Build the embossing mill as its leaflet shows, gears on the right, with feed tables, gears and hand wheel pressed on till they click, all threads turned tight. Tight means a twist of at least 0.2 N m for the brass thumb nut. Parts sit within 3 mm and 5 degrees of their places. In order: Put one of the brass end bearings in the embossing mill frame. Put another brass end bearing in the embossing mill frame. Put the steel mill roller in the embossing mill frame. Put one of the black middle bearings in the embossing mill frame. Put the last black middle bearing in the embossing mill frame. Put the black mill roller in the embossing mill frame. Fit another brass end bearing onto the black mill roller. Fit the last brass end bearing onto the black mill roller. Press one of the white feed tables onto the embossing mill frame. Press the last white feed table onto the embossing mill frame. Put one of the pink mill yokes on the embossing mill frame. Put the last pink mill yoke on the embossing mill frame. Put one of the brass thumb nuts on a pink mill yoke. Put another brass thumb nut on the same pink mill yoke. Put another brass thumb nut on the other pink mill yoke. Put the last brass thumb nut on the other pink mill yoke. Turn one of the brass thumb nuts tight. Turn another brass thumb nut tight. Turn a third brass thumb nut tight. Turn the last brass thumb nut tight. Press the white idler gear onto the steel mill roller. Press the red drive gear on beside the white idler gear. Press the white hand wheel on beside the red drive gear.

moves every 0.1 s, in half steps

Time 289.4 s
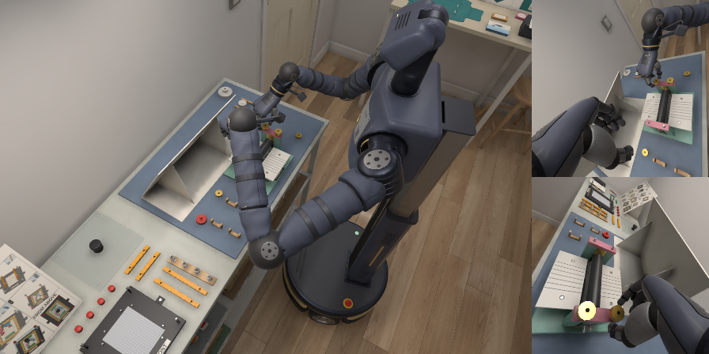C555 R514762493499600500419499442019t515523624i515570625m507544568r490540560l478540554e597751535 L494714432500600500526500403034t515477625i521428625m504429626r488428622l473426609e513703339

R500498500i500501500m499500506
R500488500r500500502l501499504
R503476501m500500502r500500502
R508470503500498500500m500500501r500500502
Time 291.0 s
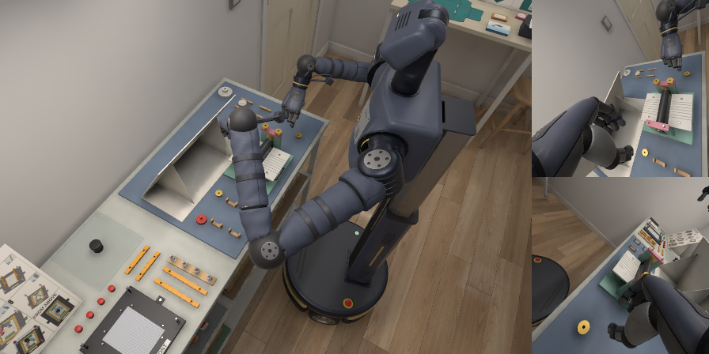C555 R545771507499600500463500407020t515522624i515572625m506543574r490540566l479539559e626741547 L494714432500600500526500403034t515477625i521428625m504429626r488428622l473426609e513703339

R540584518499470498500e531500492
R523568510500482500500e518504491
R510548504e509506490
R503524501502498499500
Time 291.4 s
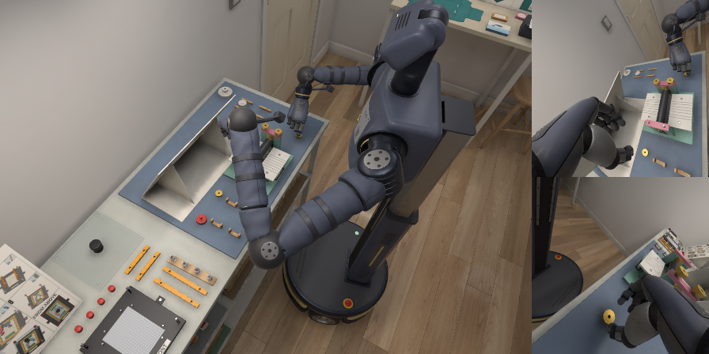C555 R551786510500600499477499403020t515522624i515572625m506543574r490540566l479539559e630741545 L494714432500600500526500403034t515477625i521428625m504429626r488428622l473426609e513703339

R500508500
hold
hold
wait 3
R499498498
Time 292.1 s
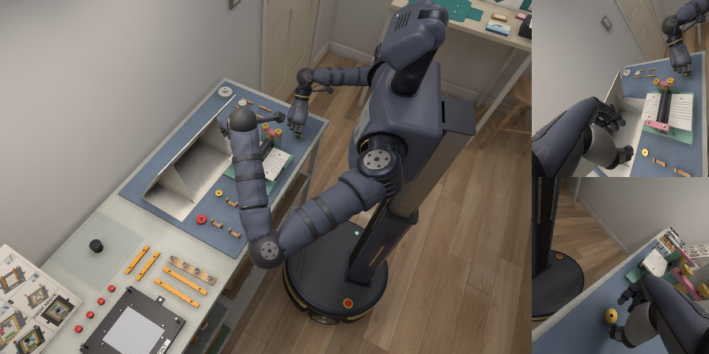C555 R551787510500600500478500403020t515522624i515572625m506543574r490540566l479539559e630742545 L494714432500600500526500403034t515477625i521428625m504429626r488428622l473426609e513703339

hold
hold
hold
R500514500t501497500i500502500
R500526500
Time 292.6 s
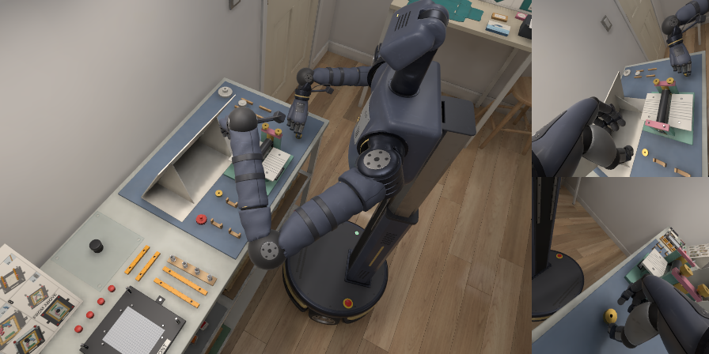C555 R551788509500600500477500403021t515522624i515572625m506543574r490540566l479539559e630742545 L494714432500600500526500403034t515477625i521428625m504429626r488428622l473426609e513703339

R500532500t500498500
R501528502
R501516502
hold
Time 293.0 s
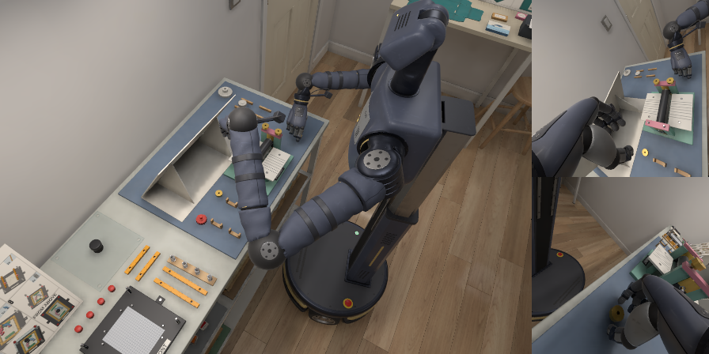C555 R551793510500600500477500403024t515520624i515574625m506543574r490540566l479539559e630743543 L494714432500600500526500403034t515477625i521428625m504429626r488428622l473426609e513703339

hold
hold
Rt500505500i500495500
hold
Rt500505500i500495500
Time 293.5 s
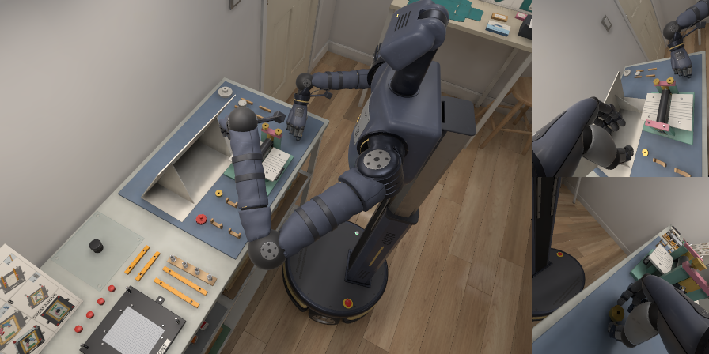C555 R551793510500600500477500403018t515524624i515570625m506543574r490540566l479539559e630743543 L494714432500600500526500403034t515477625i521428625m504429626r488428622l473426609e513703339

Rt500504500i500495500
Rt500504500i500495500
Rt500504500i500495500
Rt500504500i500494500
Rt500501499i500497499
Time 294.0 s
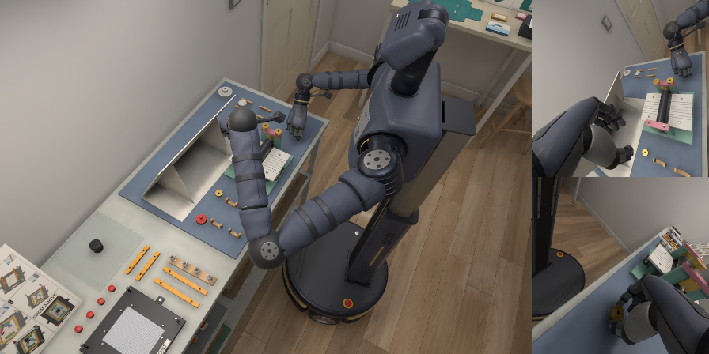C555 R551793510500600500478500403012t515528625i515565626m506543574r490540566l479539559e630743543 L494714432500600500526500403034t515477625i521428625m504429626r488428622l473426609e513703339

Rt501505499i501493498m500500499r500500498l500500499
Rt501508498i501491497m500500497r500500497l501500497
Rt501509498i501493498
Rt501510498i501492498m500500497r500500497l501501497
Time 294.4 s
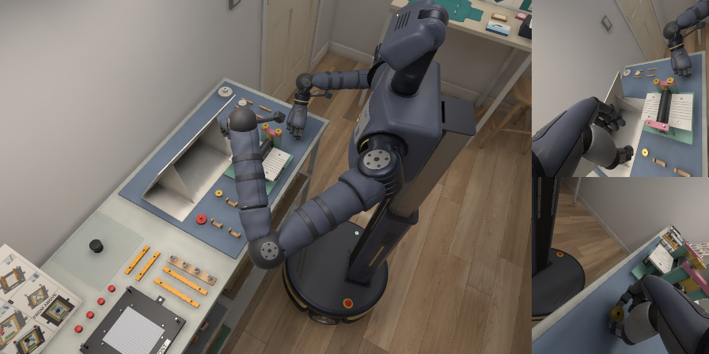C555 R551793510500600500478500403011t515528624i515564625m506543572r490540564l479539557e630743544 L494714432500600500526500403034t515477625i521428625m504429626r488428622l473426609e513703339

Rm500500497r500500497l500500497
Rm500500497
Rt500509498m500500497r500500497l500500498
R500490500
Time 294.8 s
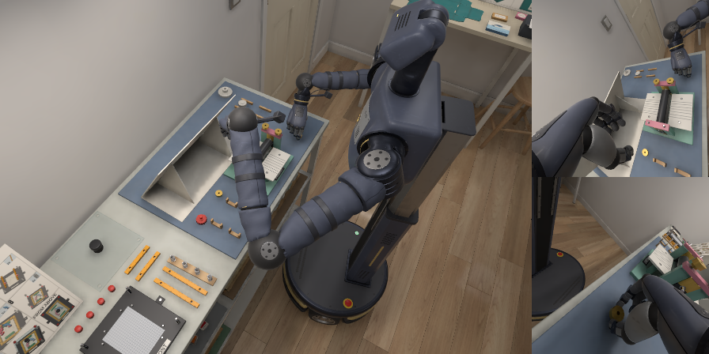C555 R551793510500600500477500403010t515528624i515564625m506544568r491540560l479539554e630743544 L494714432500600500526500403034t515477625i521428625m504429626r488428622l473426609e513703339

R500474500m500500497r500501497l500501498
R498450496
R498426490m500500497
R494420470500496500500m500501498r499501499l500501499
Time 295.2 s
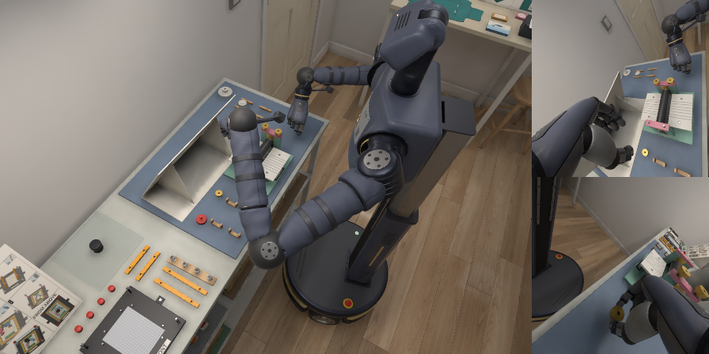C555 R551784509500600500478500403010t515529624i515564625m506544565r491541557l479540552e630741546 L494714432500600500526500403034t515477625i521428625m504429626r488428622l473426609e513703339

R485432441e458514498
R478448418500496500500e442532480
R475458407500494500500t502508498m500501499r500501499l500501499e432538471
R471464404498494501500e423538465
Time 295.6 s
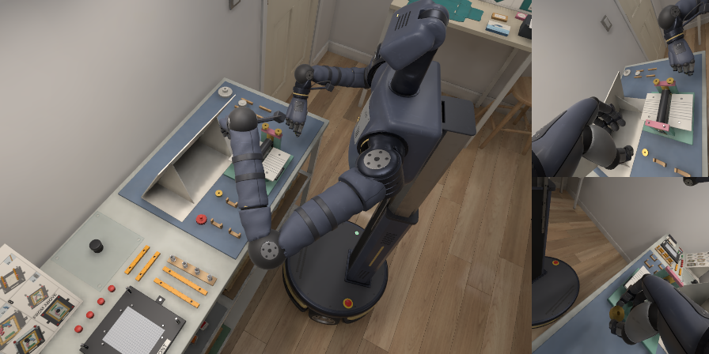C555 R547771493500600501481501402011t515529624i515564625m506545563r490541557l478541551e618746544 L494714432500600500526500403034t515477625i521428625m504429626r488428622l473426609e513703339

R466468406498496501500e414538458
R459470409499496498500e404532451
R450470415500494500500e398524446
R441470418498494501500e397516443
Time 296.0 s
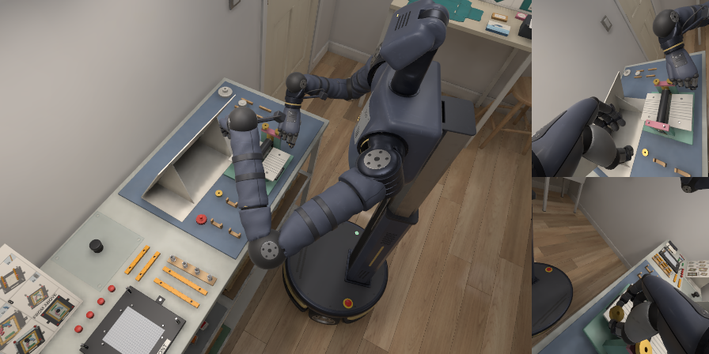C555 R538765474500600501485501401011t516528624i515564625m506545563r490542556l478542551e598752533 L494714432500600500526500403034t515477625i521428625m504429626r488428622l473426609e513703339

R432470424498496501500e399506442
R426472431498496501500e400496441
R421474439500496500500e404486444
R418474443500494500500e409476451
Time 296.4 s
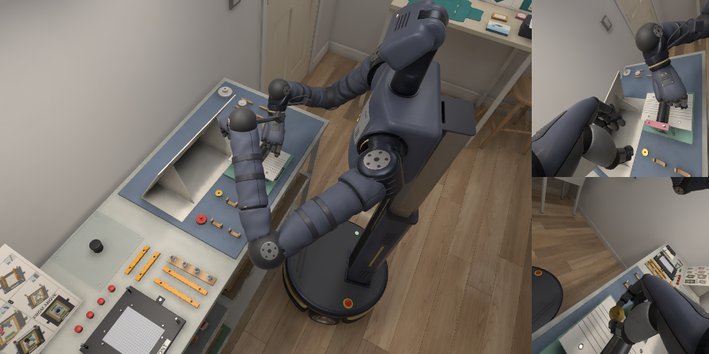C555 R525760460500600500488500401011t516528624i515564625m506545563r490542556l478542551e576752521 L494714432500600500526500403034t515477625i521428625m504429626r488428622l473426609e513703339

R420474446e410456476
R431482453499496503500e423448497
R444490463e441454503
R462504475498498501500e464466506
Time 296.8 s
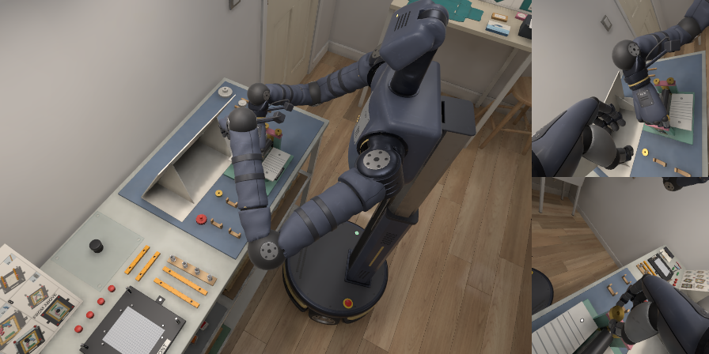C555 R508755449500600501492501400011t516528624i515564625m506545563r490542556l478542551e559742518 L494714432500600500526500403034t515477625i521428625m504429626r488428622l473426609e513703339

R480520489e487484510
R493522499
R501512502
hold
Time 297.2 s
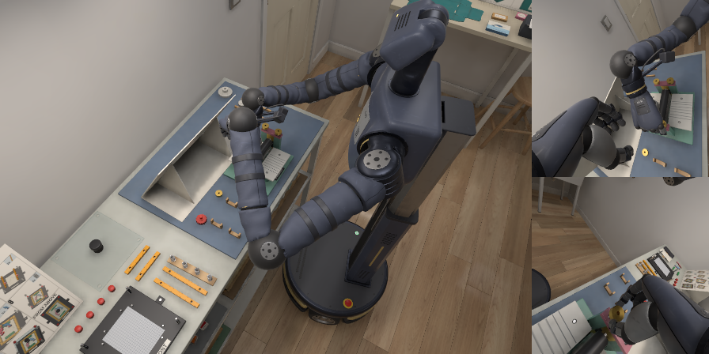C555 R504759447500600500492500400011t516528624i515564625m506545563r490542556l478542551e558740519 L494714432500600500526500403034t515477625i521428625m504429626r488428622l473426609e513703339

Rt500509498r500501500
hold
R500502500501500502500
R500504500500500504500
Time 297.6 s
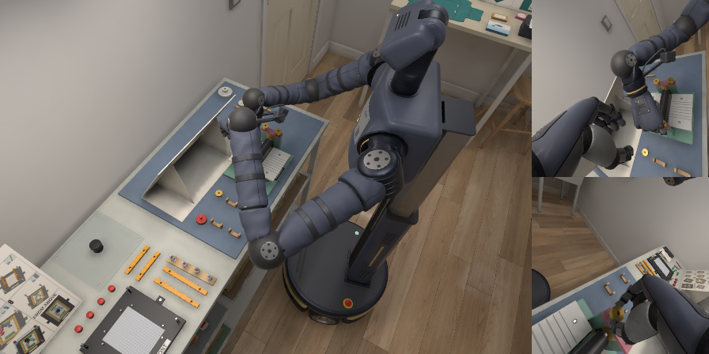C555 R504759447500600500492500400011t515529624i515564625m506545563r490543556l478542551e558741519 L494714432500600500526500403034t515477625i521428625m504429626r488428622l473426609e513703339

R500508500
R500508500
R500508500
R500508500
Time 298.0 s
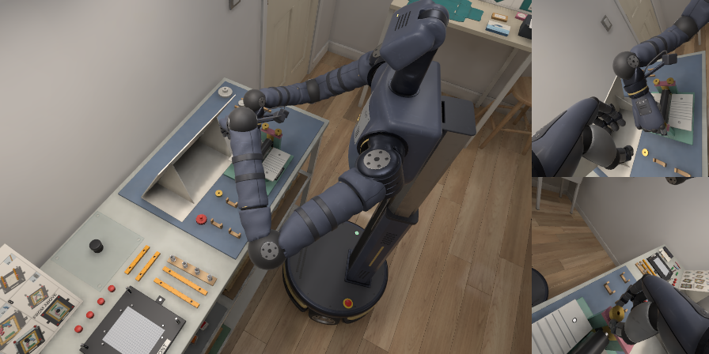C555 R504761447498600500492500400011t515529624i515564625m506545563r490543556l478542551e559741519 L494714432500600500526500403034t515477625i521428625m504429626r488428622l473426609e513703339

R502508499
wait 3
Rt500504499i500496499
Rt499500500i500499500
Rt500498500i500502500
Rt500497500i500503500
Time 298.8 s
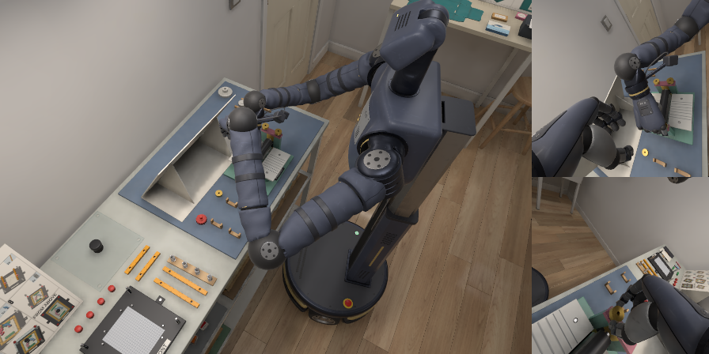C555 R505762447498600500492500400013t514527625i515565626m506545563r490543556l478542551e560742519 L494714432500600500526500403034t515477625i521428625m504429626r488428622l473426609e513703339

Rt500497500i500504500
Rt500496500i500505500m500500502r500499502l500499501
Rm500499506r500498504l501497503
Rr500499503l501498505
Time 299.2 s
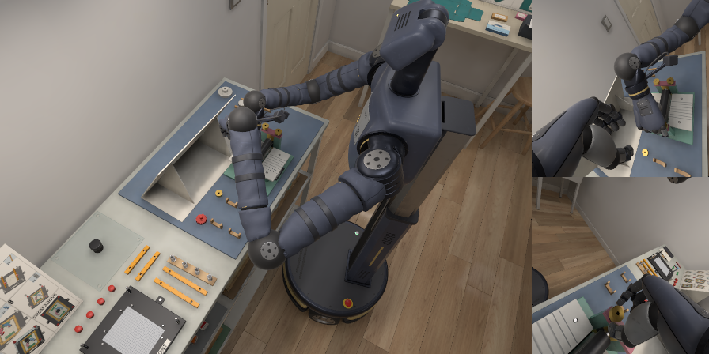C555 R504762447498600500492500400020t514523624i515570626m506545565r490542558l478540552e559742519 L494714432500600500526500403034t515477625i521428625m504429626r488428622l473426609e513703339

Rm500500506r500499507
Rm500500502r500499505l500500502
R500492500m500500502r500499505l500500503
R500478500m500500502
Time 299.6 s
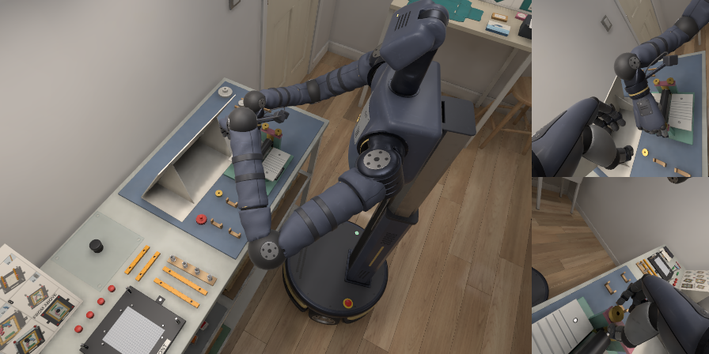C555 R505762447498600500492500400021t514522624i515571626m506544570r490540564l479539556e559741519 L494714432500600500526500403034t515477625i521428625m504429626r488428622l473426609e513703339

R490470497500504500500l500500503
R475472493500510500500m500500502
R460482486500516500500m500500502
R452496483500522500500
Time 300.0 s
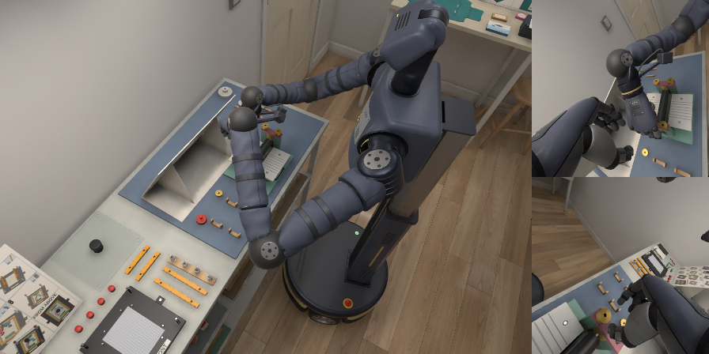C555 R500756445498600500486500401021t514522624i515571626m506544573r490540566l478539559e555739517 L494714432500600500526500403034t515477625i521428625m504429626r488428622l473426609e513703339

R447510481500526500500m500500501
R440524481500532500500m500499501
R438538480500534500500
R440552479500536500500
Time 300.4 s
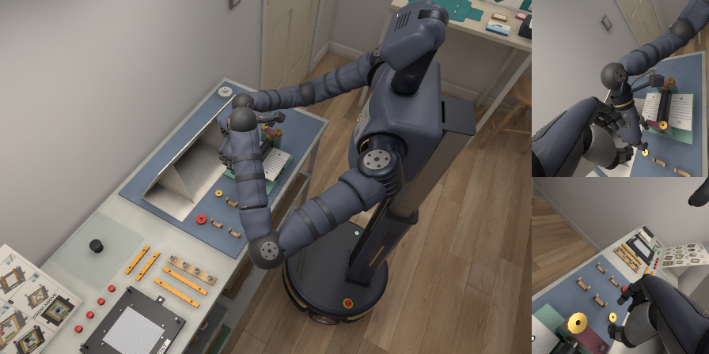C555 R487760441499600500464500407020t514522624i515571626m506543574r490540566l478539559e552738510 L494714432500600500526500403034t515477625i521428625m504429626r488428622l473426609e513703339

R442562480500538500500
R448570483500538500500
R453574485499536503500
R460576486499532503500
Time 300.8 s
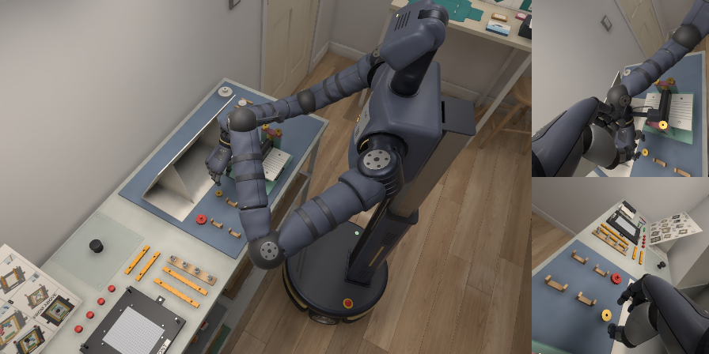C555 R476775437500600500440500420020t514522624i515571626m506543574r490540566l478539559e552741502 L494714432500600500526500403034t515477625i521428625m504429626r488428622l473426609e513703339

R470570491501524502500e499504481
R484556493501512502500e497498497
R494534500
R501516502
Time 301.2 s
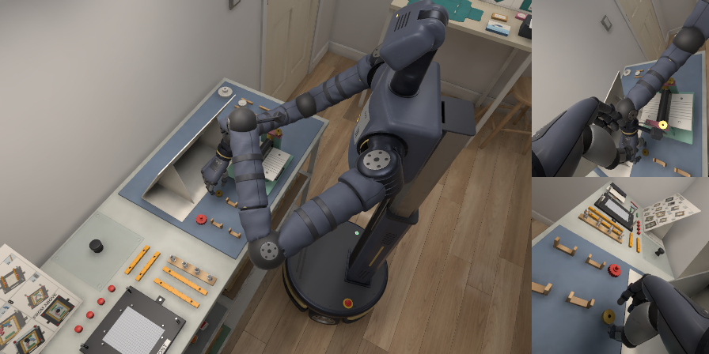C555 R471786436500600500432500427020t514522624i515571626m506543574r490540566l478539559e552741499 L494714432500600500526500403034t515477625i521428625m504429626r488428622l473426609e513703339

hold
hold
R500498500500502500500
R500500500
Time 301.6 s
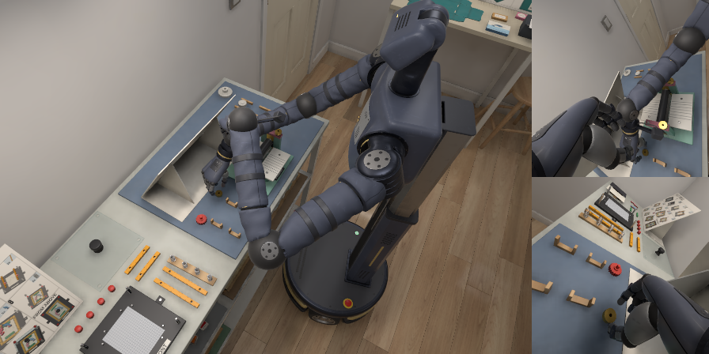C555 R472787436500600500432500427020t514522624i515571626m506543574r490540566l478539559e552741500 L494714432500600500526500403034t515477625i521428625m504429626r488428622l473426609e513703339

hold
R502506499t501498500i500503500
R502518499
R502528499
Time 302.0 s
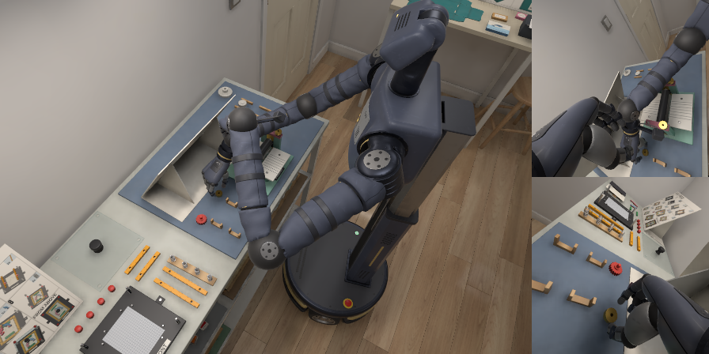C555 R472789436500600500431500427023t515521624i515573626m506543574r490540566l478539559e552742499 L494714432500600500526500403034t515477625i521428625m504429626r488428622l473426609e513703339

R499530498t500499500e499498498
R499524498e496496502
hold
R501502502
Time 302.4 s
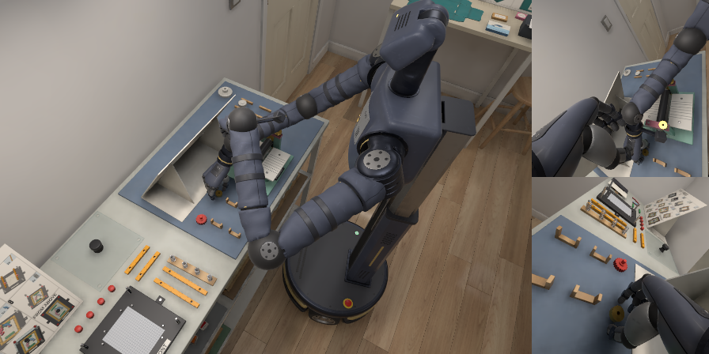C555 R472793436500600500432500427024t515520624i515574626m506543574r490540566l478539559e552741499 L494714432500600500526500403034t515477625i521428625m504429626r488428622l473426609e513703339

hold
hold
Rt500505500i500494500
hold
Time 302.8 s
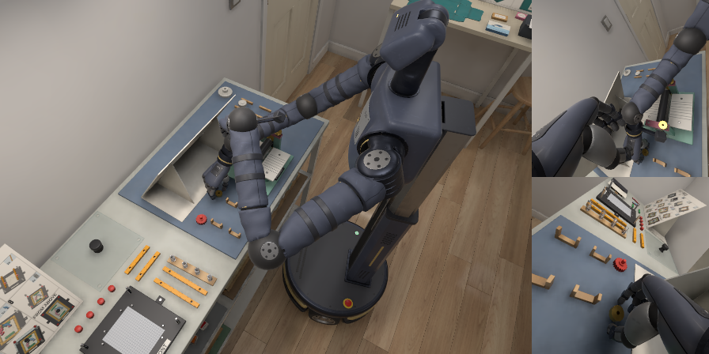C555 R472793436500600500431500427020t515522624i515571626m506543574r490540566l478539559e552742499 L494714432500600500526500403034t515477625i521428625m504429626r488428622l473426609e513703339

Rt500505500i500494500
Rt500504500i500494500
Rt500504500i500494500
Rt500504500i500494500
